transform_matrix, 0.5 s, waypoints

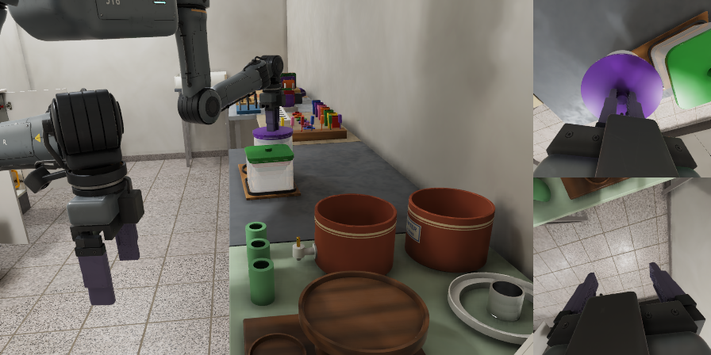R 290 -350 186, 0 0 -100, 42 -91 0, 94. L 103 588 166, 0 0 -100, -8 -100 0, 21. Base. Camera 688 -695 488, -41 85 -34, 91 42 -4
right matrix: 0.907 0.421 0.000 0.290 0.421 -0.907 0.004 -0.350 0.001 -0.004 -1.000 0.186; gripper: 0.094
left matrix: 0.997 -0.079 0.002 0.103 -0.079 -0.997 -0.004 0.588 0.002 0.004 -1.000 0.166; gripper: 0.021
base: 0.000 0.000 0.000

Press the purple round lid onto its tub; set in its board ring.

right matrix: 0.907 0.421 0.000 0.290 0.421 -0.907 0.004 -0.350 0.002 -0.004 -1.000 0.186
left matrix: 0.997 -0.080 0.002 0.075 -0.080 -0.997 -0.004 0.571 0.003 0.004 -1.000 0.161; gripper: 0.014
